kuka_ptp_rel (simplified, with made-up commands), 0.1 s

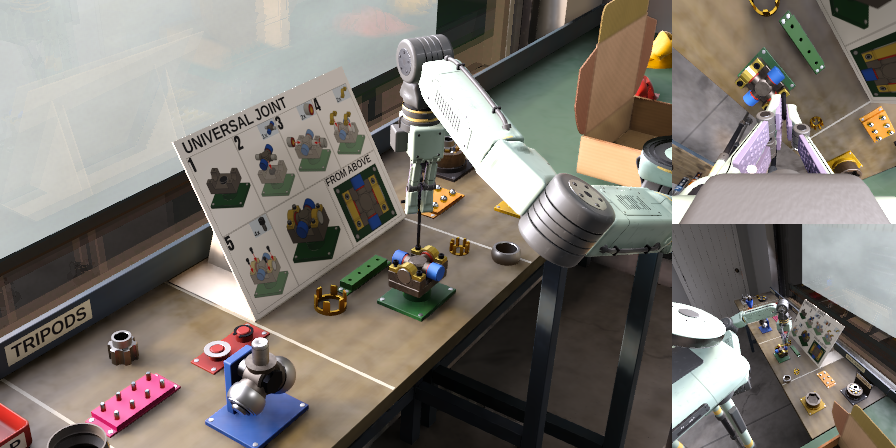R joints -62 107 65 110 -116 -105 -79, 634 19 165, 0 -1 -100, 40 -92 1, 4. Torso joints 619. Base. Camera 498 1368 876, 17 -86 -49, -98 -20 0

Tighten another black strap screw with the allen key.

PTP_REL {A1 0.08, A2 -0.03, A3 -0.01, A4 -0.06, A5 0.00, A6 -0.03, A7 2.07}
GRIP(0.1)
